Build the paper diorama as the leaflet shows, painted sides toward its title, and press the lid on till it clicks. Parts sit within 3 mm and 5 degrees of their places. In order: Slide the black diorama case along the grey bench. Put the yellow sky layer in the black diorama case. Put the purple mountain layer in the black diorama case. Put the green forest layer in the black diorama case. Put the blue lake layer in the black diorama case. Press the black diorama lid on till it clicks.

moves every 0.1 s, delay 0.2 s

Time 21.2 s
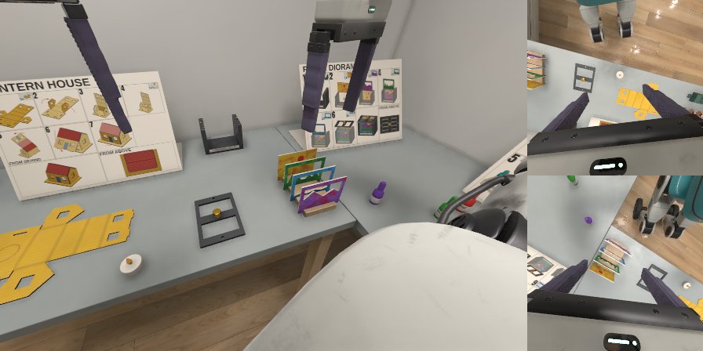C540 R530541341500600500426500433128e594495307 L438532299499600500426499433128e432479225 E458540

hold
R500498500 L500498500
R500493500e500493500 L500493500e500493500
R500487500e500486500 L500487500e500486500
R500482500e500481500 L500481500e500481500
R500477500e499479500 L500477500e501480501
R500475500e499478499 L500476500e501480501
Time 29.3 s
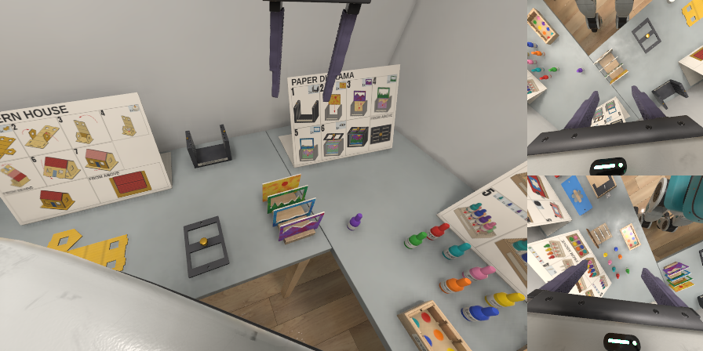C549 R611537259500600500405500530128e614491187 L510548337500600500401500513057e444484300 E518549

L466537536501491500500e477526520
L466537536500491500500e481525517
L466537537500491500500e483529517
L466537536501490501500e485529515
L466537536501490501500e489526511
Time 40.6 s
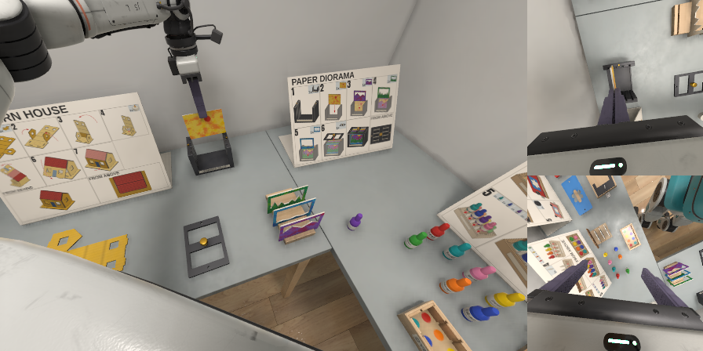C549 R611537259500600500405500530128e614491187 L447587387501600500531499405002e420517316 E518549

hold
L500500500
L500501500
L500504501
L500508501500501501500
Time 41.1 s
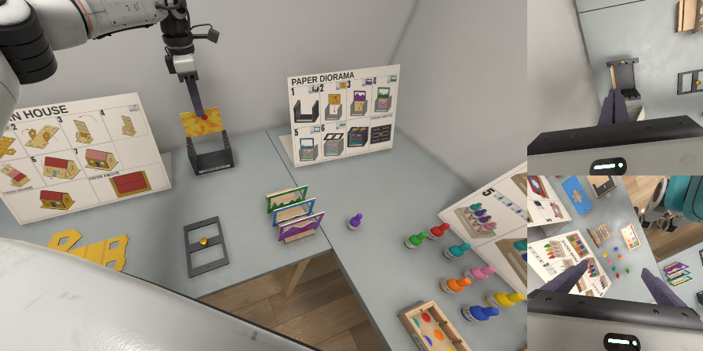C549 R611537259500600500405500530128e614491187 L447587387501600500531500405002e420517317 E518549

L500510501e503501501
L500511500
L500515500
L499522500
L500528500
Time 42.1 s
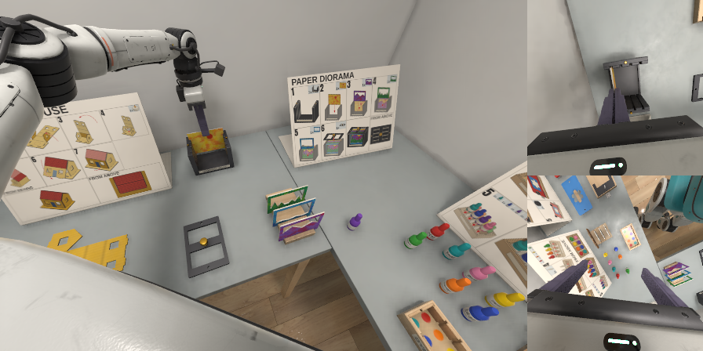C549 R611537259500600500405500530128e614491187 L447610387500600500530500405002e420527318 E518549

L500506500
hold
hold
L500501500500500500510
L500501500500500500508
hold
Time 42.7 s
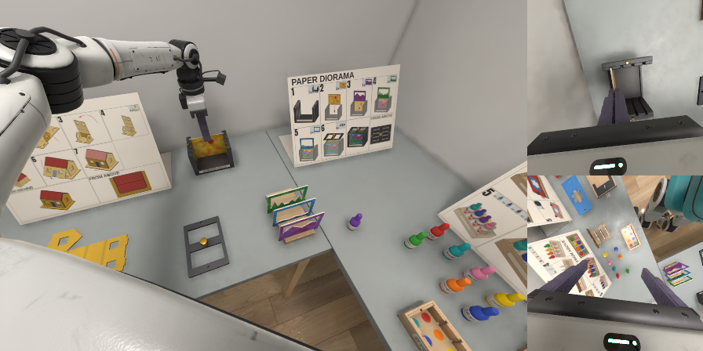C549 R611537259500600500405500530128e614491187 L447612387500600500530500405002e421529319 E518549

hold
L500493500
L500482500
L505476495500500500517
L514478484
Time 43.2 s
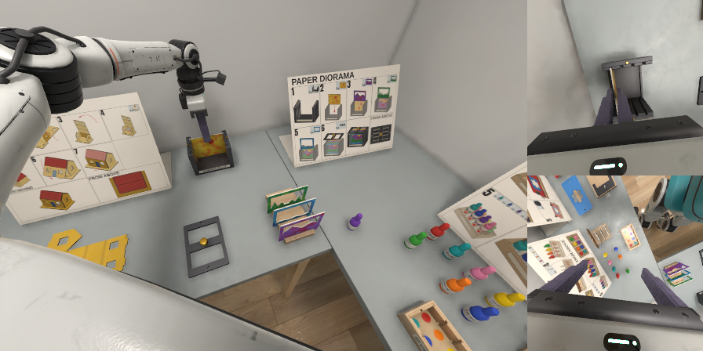C549 R611537259500600500405500530128e614491187 L447610387500600500530500405010e420527318 E518549

L525485472
L535493462
L541499456499499500500
L543501454
L543501453
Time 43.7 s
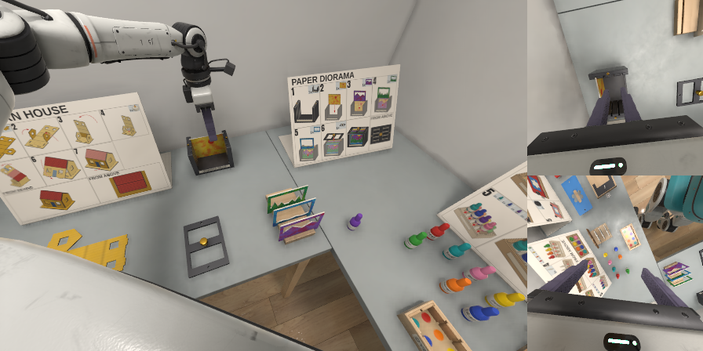C549 R611537259500600500405500530128e614491187 L460602373500600501530501405027e415518315 E518549

L544500453e511488500
L544500454e517486501
L543501453
L543501453
L543501454
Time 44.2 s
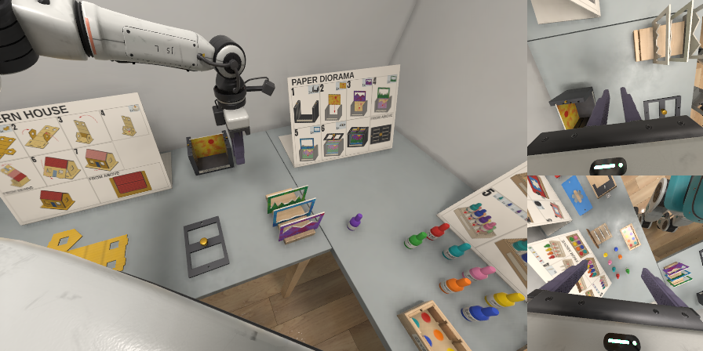C549 R611537259500600500405500530128e614491187 L487603345499600500531501405027e422512315 E518549

L543500454499499500500
L543500454e537491499
L541501455e539491497
L539500458500500499500
L532500465
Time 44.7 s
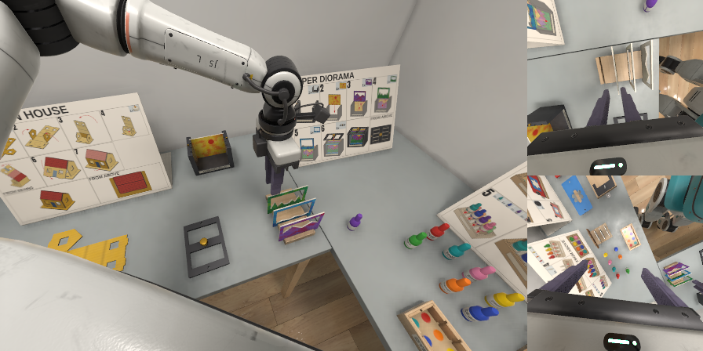C549 R611537259500600500405500530128e614491187 L510603319499600500532500405027e442507315 E518549

L523501475
L514500485
L506500494
hold
L500500500
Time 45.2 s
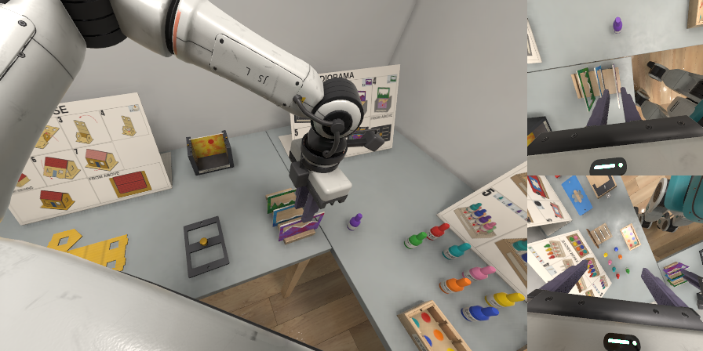C549 R611537259500600500405500530128e614491187 L521603307500600500532500405027e453506314 E518549

hold
L500505500
L501515501
L501521501500499500500
L500522500
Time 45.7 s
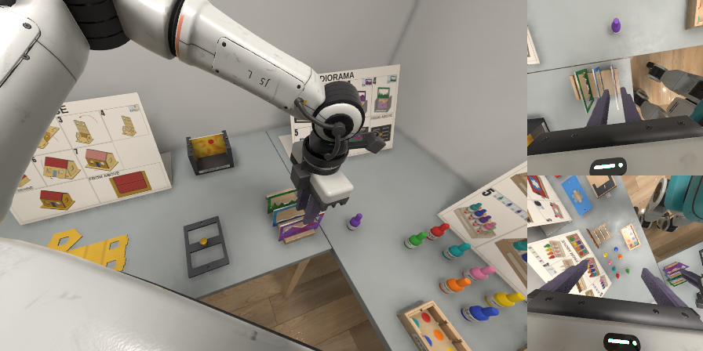C549 R611537259500600500405500530128e614491187 L522606307500600500532500405027e454508314 E518549

L500516500
hold
L500501500
L500500500500500500474
hold
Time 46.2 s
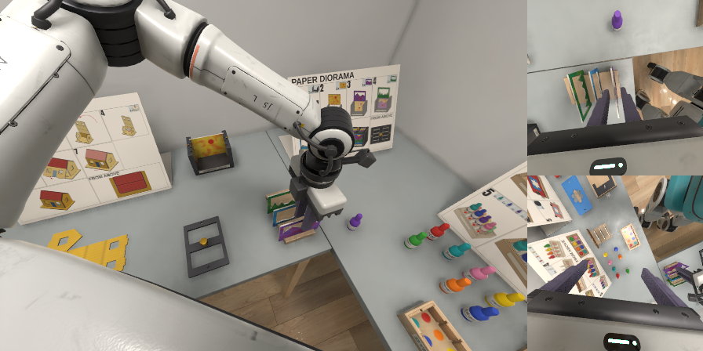C549 R611537259500600500405500530128e614491187 L522613307500600500533500406027e455511315 E518549

hold
hold
hold
hold
L500489500
L500477500
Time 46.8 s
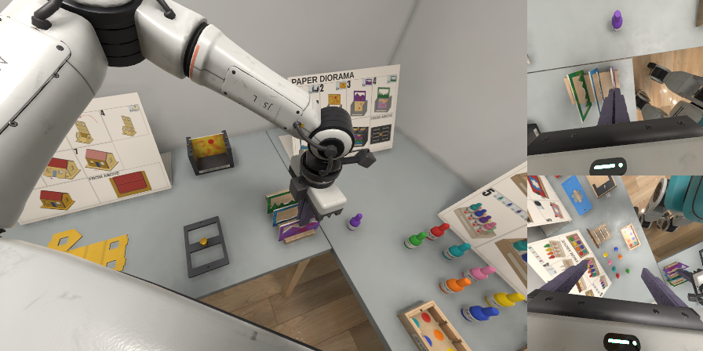C549 R611537259500600500405500530128e614491187 L522613307500600500533500406002e455511315 E518549

L500466500
L499458500
L494454505e485478492
L488457513
L475472526
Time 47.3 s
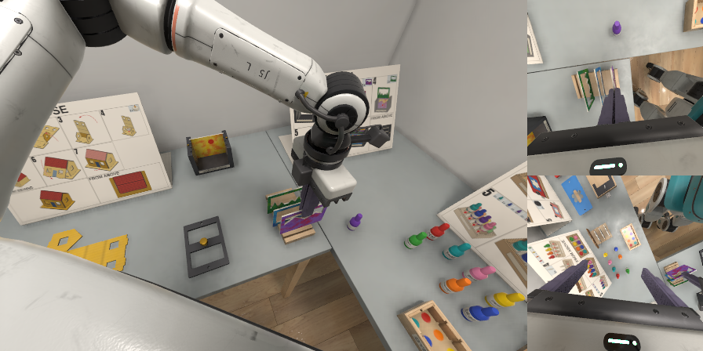C549 R611537259500600500405500530128e614491187 L521596308500600500533500406002e449502312 E518549

L463489538
L458498545500501500500
L457500545
L456501545e467507499
L457502545
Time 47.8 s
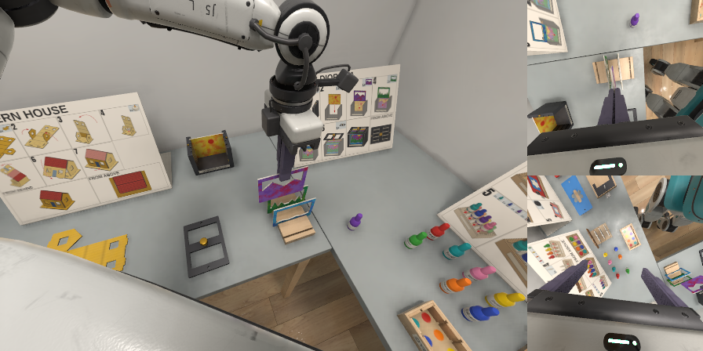C549 R611537259500600500405500530128e614491187 L501585328501600500532499405002e429503313 E518549

L457501545
L457501545
L457501545501501501500
L457501545
L457501545e492508500
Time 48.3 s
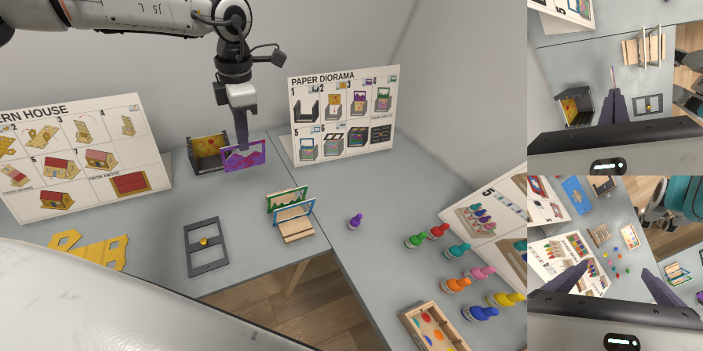C549 R611537259500600500405500530128e614491187 L477586354500600500531499405002e415509312 E518549

L458501545e498507502
L461501542
L465501538501501500500
L473500529
L482500520
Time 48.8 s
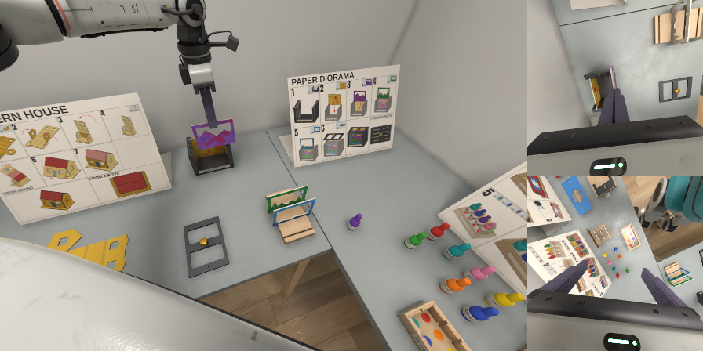C549 R611537259500600500405500530128e614491187 L454587377501600499530499405002e414515314 E518549

L491500510
hold
hold
hold
L500504500
